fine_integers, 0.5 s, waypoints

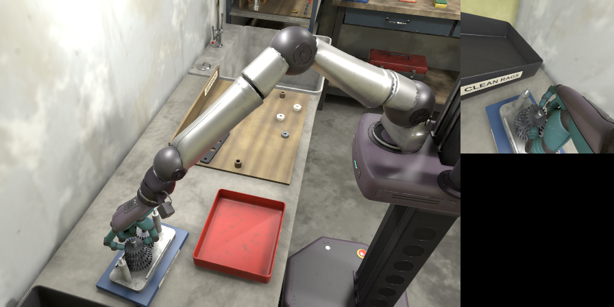R 662 386 951, -8 15 -99, 90 45 0, 27, tips 16 18 107, 16 75 108, 7 45 62, -10 43 56, -22 42 50. Base. Camera 357 810 1697, 13 -72 -68, -98 -20 1
66161,38630,95088,-15756,-25445,-1355,2707,1645,1798,10663,1638,7544,10780,669,4466,6242,-992,4302,5598,-2184,4165,5046,0,0,0

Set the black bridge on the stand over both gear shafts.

65586,35366,100554,-16287,-25167,-1338,3049,1590,1533,10678,1537,7798,10759,669,4392,7076,-985,4036,6277,-2096,3950,5648,-18,-2,0
